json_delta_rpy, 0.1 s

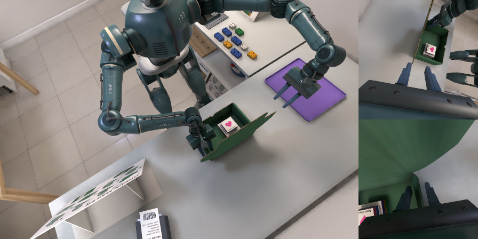R 537 -115 866, 43 -1 -90, -1 -100 0, 34. L 577 201 1039, -6 -55 -83, -99 -9 12, 34. Base. Camera 777 -252 1765, -44 12 -89, 51 85 -14

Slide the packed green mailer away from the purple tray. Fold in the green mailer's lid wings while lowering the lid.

{"right": {"position": {"x": -1.1, "y": -3.5, "z": 14.9}, "rotation": {"roll": 0.6, "pitch": -0.1, "yaw": 3.3}}, "left": {"position": {"x": 3.3, "y": -0.7, "z": 1.4}, "rotation": {"roll": -0.2, "pitch": -0.1, "yaw": -0.8}}}
